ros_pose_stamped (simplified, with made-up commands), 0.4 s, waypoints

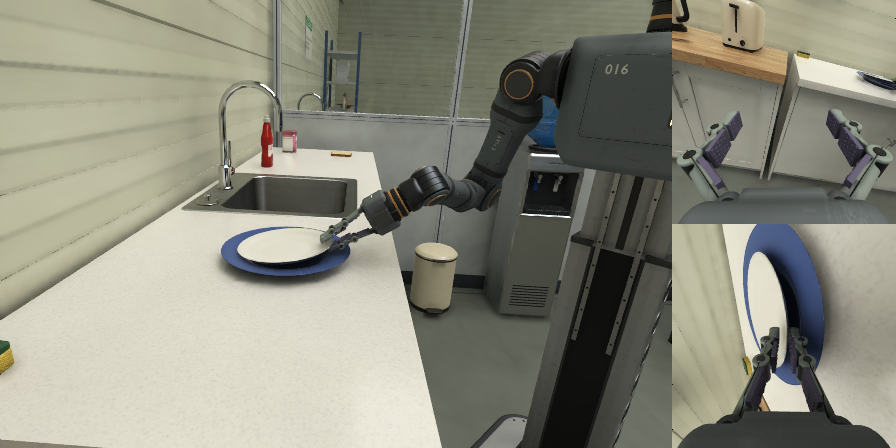R 472 -394 45, 61 -57 -55, -40 38 -83, 12. L 549 305 35, 72 -69 -9, -66 -71 24, 106. Camera 1005 194 349, -64 -69 -32, -74 67 4
right_pose: {position: {x: 0.4720, y: -0.3940, z: 0.0455}, orientation: {x: -0.350, y: 0.808, z: -0.435, w: 0.187}}
right_gripper: {position: 0.0123}
left_pose: {position: {x: 0.5493, y: 0.3051, z: 0.0347}, orientation: {x: 0.712, y: -0.190, z: 0.592, w: 0.327}}
left_gripper: {position: 0.1060}

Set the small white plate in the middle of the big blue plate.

right_pose: {position: {x: 0.4678, y: -0.3911, z: 0.0459}, orientation: {x: -0.350, y: 0.806, z: -0.439, w: 0.188}}
right_gripper: {position: 0.0160}
left_pose: {position: {x: 0.5492, y: 0.3053, z: 0.0346}, orientation: {x: 0.712, y: -0.190, z: 0.592, w: 0.326}}
